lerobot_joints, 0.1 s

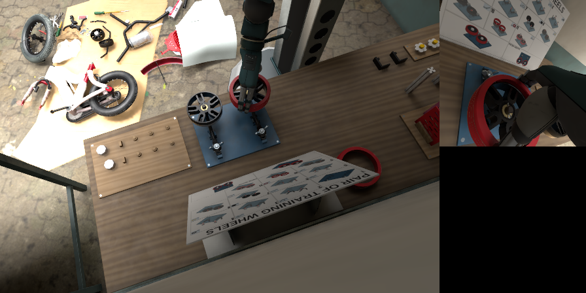R joints -54 52 120 -30 0, 340 407 108, 0 1 -100, 59 81 1, 96, tips 16 -23 117, 22 115 119, 4 113 122. Torso joints 820. Base. Camera 523 808 825, -5 -35 -94, -94 33 -7
{"j1.pos": -53.8, "j2.pos": 52.4, "j3.pos": 119.6, "j4.pos": -29.5, "j5.pos": 0.2, "grip.pos": 100, "thumb_x.pos": 16.0, "thumb_y.pos": -22.9, "thumb_z.pos": 117.2, "index_x.pos": 21.8, "index_y.pos": 114.9, "index_z.pos": 119.1, "middle_x.pos": 4.2, "middle_y.pos": 112.8, "middle_z.pos": 121.6, "t1.pos": 820.1, "forward.pos": 0.0, "left.pos": 0.0, "turn_left.pos": 0.0}

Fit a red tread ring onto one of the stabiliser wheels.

{"j1.pos": -53.8, "j2.pos": 54.2, "j3.pos": 118.7, "j4.pos": -30.5, "j5.pos": 0.2, "grip.pos": 100, "thumb_x.pos": 14.4, "thumb_y.pos": -19.3, "thumb_z.pos": 118.3, "index_x.pos": 21.0, "index_y.pos": 101.1, "index_z.pos": 124.0, "middle_x.pos": 4.3, "middle_y.pos": 104.3, "middle_z.pos": 123.4, "t1.pos": 820.2, "forward.pos": 0.0, "left.pos": 0.0, "turn_left.pos": 0.0}
